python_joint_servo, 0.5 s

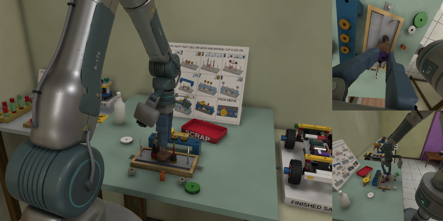R joints 27 24 118 -1 43 -96, 424 -209 99, -9 3 -100, -93 36 9, 21. Torso joints 317. Base. Camera -412 -162 579, 91 -6 -40, -7 -100 0
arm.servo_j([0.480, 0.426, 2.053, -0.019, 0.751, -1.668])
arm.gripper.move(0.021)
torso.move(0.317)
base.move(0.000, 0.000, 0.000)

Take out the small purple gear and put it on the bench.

arm.servo_j([0.459, 0.265, 2.199, -0.016, 0.770, -1.650])
arm.gripper.move(0.018)
